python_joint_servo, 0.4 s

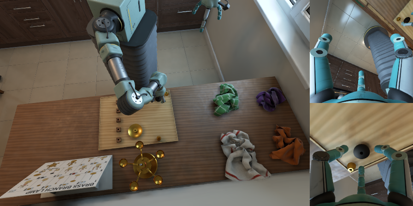R joints 77 51 -122 125 -145 73 101, 328 -250 44, 0 0 -100, -81 59 0, 73, tips 0 -44 146, 38 22 147, -39 22 147. L joints 110 29 -89 99 -112 121 -59, 471 113 426, 0 0 -100, 0 -100 0, 142, tips 0 82 147, 71 -41 147, -71 -41 147. Torso joints 495. Base. Camera 481 -685 1010, -15 36 -92, 94 34 -2
right.servo_j([1.338, 0.892, -2.133, 2.182, -2.534, 1.277, 1.767])
right.gripper.move(0.073)
right.move_thumb(0.000, -0.044, 0.146)
right.move_index(0.038, 0.022, 0.147)
right.move_middle(-0.039, 0.022, 0.147)
left.servo_j([1.926, 0.500, -1.549, 1.731, -1.956, 2.112, -1.036])
left.gripper.move(0.142)
left.move_thumb(0.000, 0.082, 0.147)
left.move_index(0.071, -0.041, 0.147)
left.move_middle(-0.071, -0.041, 0.147)
torso.move(0.495)
base.move(0.000, 0.000, 0.000)

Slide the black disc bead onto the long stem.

right.servo_j([1.288, 0.877, -2.133, 2.133, -2.557, 1.241, 1.767])
right.gripper.move(0.058)
right.move_thumb(0.000, -0.036, 0.138)
right.move_index(0.032, 0.018, 0.138)
right.move_middle(-0.032, 0.018, 0.138)
